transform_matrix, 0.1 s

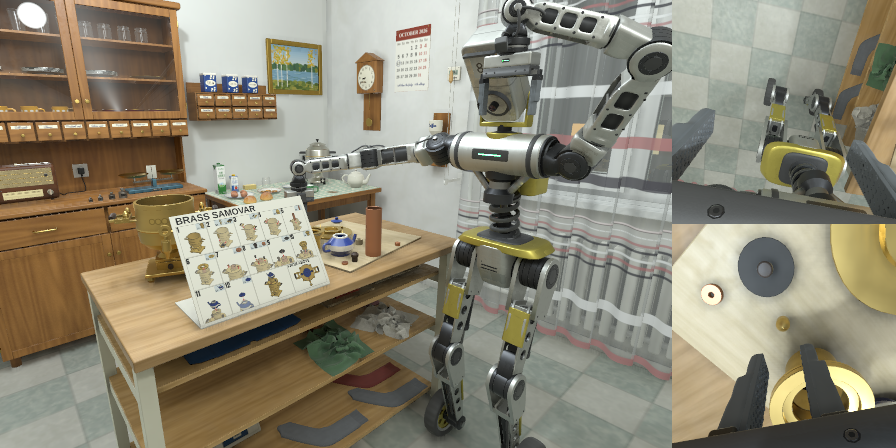R 369 -654 112, 0 0 -100, -95 31 0, 28. L 307 148 528, 0 0 -100, 0 -100 0, 110. Base. Camera 1223 655 524, -60 -75 -27, -78 62 -1
right matrix: -0.310 -0.951 -0.002 0.369 -0.951 0.310 0.001 -0.654 0.000 0.002 -1.000 0.112; gripper: 0.028
left matrix: 1.000 0.000 -0.001 0.307 0.000 -1.000 0.000 0.148 -0.001 0.000 -1.000 0.528; gripper: 0.110
base: 0.000 0.000 0.000

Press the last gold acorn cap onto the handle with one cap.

right matrix: -0.316 -0.949 -0.002 0.368 -0.949 0.316 0.000 -0.656 0.000 0.002 -1.000 0.090
left matrix: 1.000 0.000 -0.001 0.307 0.000 -1.000 0.001 0.148 -0.001 -0.001 -1.000 0.528
